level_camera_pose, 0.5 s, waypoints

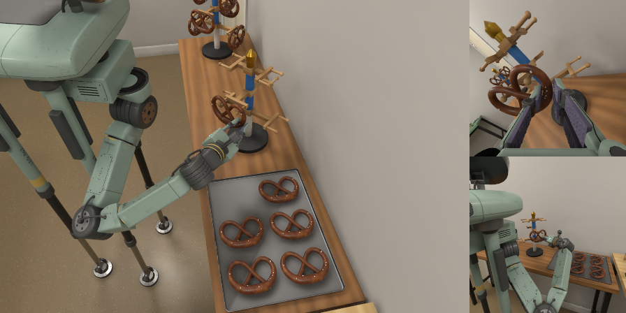R 11 683 739, 45 15 88, 64 64 -43, 20. Base. Camera 871, 0 74 67, 100 0 0
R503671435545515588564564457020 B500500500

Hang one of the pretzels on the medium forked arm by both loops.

R505674438545515588564564457016
